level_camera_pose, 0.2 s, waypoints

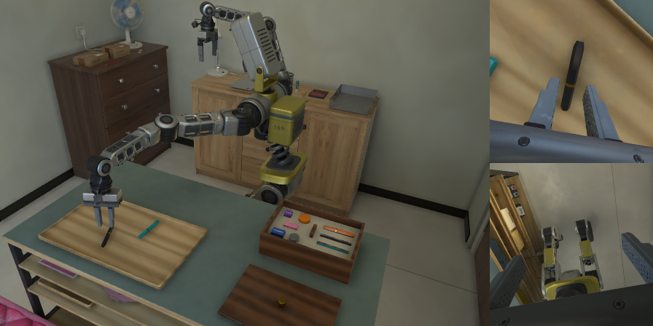R -157 501 1825, 0 100 0, 44 0 90, 110. L -437 847 999, 0 99 -14, -100 0 2, 29. Base. Camera 1747, 2 51 86, 100 -4 0
R461625706500600500544500590110 L391712500500599486400500502029 B500500500

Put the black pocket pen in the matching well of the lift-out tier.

L390718500500599486400500501029
